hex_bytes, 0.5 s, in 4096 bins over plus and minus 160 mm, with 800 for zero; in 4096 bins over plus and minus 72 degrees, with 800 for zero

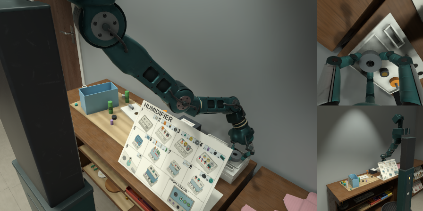R 369 686 732, 2 100 0, -88 1 47, 49, tips 0 -32 151, 29 17 151, -28 16 151. Base. Camera 752, 3 52 85, 100 -5 0

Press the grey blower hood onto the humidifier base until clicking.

8007F9726800800800C4F800800800800800800800800800800800800
